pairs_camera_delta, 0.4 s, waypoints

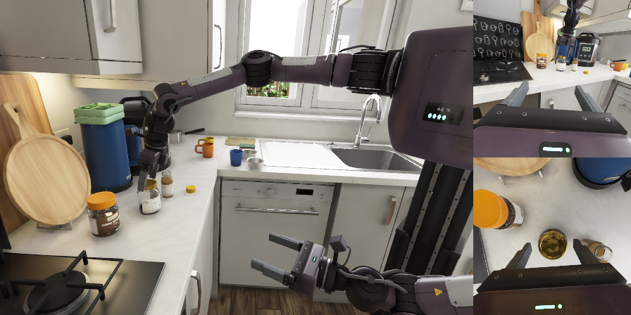R -293 76 814, -31 89 34, 7 -34 94, 85. L 68 214 571, -88 -20 44, 48 -28 83, 94. Camera 477, 4 -94 -34

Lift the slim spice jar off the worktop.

R: position x=+29 y=-49 z=+34 rotation rx=-0.3 ry=+4.4 rz=+1.7 grip=-26 | L: position x=+1 y=-3 z=+5 grip=-25
